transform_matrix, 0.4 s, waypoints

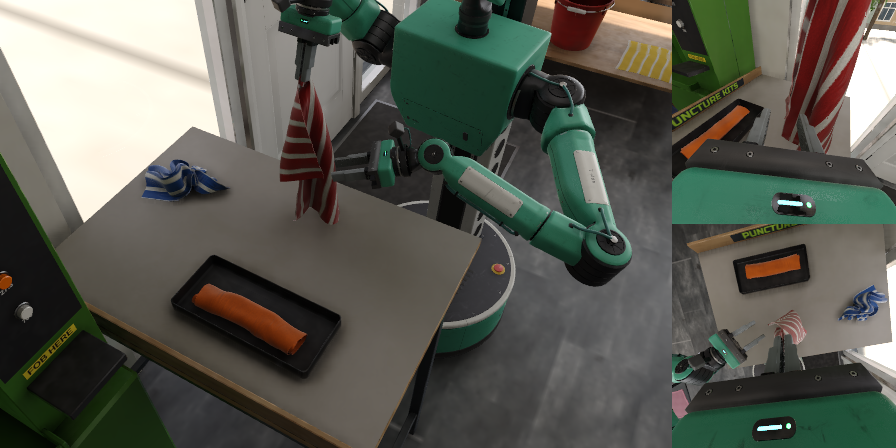R 509 -149 1260, 34 3 -94, 11 -99 0, 3. L 518 -51 1064, 49 -83 -26, -87 -48 -11, 40. Base. Camera 1279 500 1941, -54 -39 -75, -59 80 0
right matrix: 0.936 0.107 0.335 0.509 0.102 -0.994 0.035 -0.149 0.337 0.001 -0.942 1.260; gripper: 0.003
left matrix: 0.031 -0.870 0.492 0.518 -0.283 -0.480 -0.831 -0.051 0.959 -0.113 -0.261 1.064; gripper: 0.040
base: 0.000 0.000 0.000

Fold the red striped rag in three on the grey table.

right matrix: 0.936 0.107 0.335 0.509 0.101 -0.994 0.035 -0.149 0.336 0.001 -0.942 1.260; gripper: 0.005
left matrix: 0.032 -0.870 0.491 0.538 -0.284 -0.479 -0.831 -0.085 0.958 -0.113 -0.262 1.051; gripper: 0.036
